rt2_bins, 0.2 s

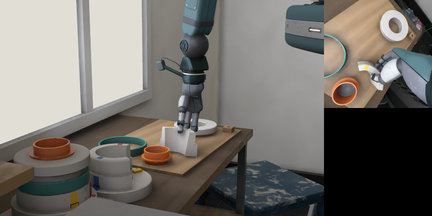R 314 -344 65, 32 51 -80, -42 -68 -60, 17, tips 16 30 123, 21 63 124, 4 63 125. Base. Camera 471 835 404, -8 -97 -22, -100 8 0

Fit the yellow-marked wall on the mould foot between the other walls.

0 128 128 132 128 128 128 253 128 128 128 128 128 128 128 127 127 128 128 128
